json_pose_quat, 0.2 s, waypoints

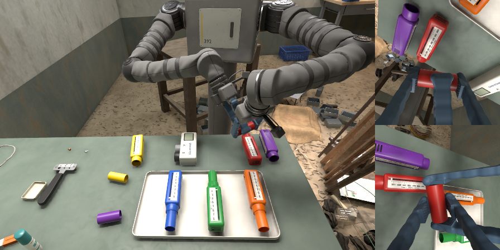R 476 180 148, 24 56 -79, 71 45 53, 28. L 474 186 148, -45 -17 -88, 61 -77 -17, 63. Camera 1073 225 609, -74 -31 -60, -35 94 -6
{"right": {"position": [0.476, 0.180, 0.148], "rotation": [0.013, -0.414, -0.852, -0.320], "gripper": 0.028}, "left": {"position": [0.474, 0.186, 0.148], "rotation": [0.001, 0.908, 0.336, -0.249], "gripper": 0.063}}

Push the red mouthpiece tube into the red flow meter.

{"right": {"position": [0.475, 0.180, 0.148], "rotation": [0.013, -0.414, -0.853, -0.318], "gripper": 0.014}, "left": {"position": [0.474, 0.186, 0.149], "gripper": 0.083}}
